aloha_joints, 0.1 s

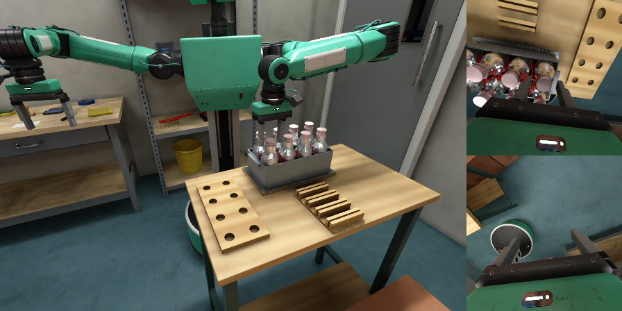R joints 5 105 -1 110 105 -89 19, 440 -536 257, 0 0 -100, 0 -100 0, 110. L joints 102 37 -101 116 -83 82 -88, 495 116 172, 0 0 -100, 25 -97 0, 52. Torso joints 584. Base. Camera 1114 -58 466, -88 8 -48, 11 99 -4
[1.784, 0.638, -1.771, 2.027, -1.451, 1.427, -1.528, 0.48, 0.093, 1.830, -0.017, 1.917, 1.840, -1.554, 0.331, 1.00, 0.584, 0.000, 0.000, 0.000]

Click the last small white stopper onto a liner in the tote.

[1.845, 0.640, -1.755, 2.021, -1.383, 1.457, -1.541, 0.84, 0.095, 1.830, -0.019, 1.918, 1.840, -1.555, 0.331, 1.00, 0.584, 0.000, 0.000, 0.000]
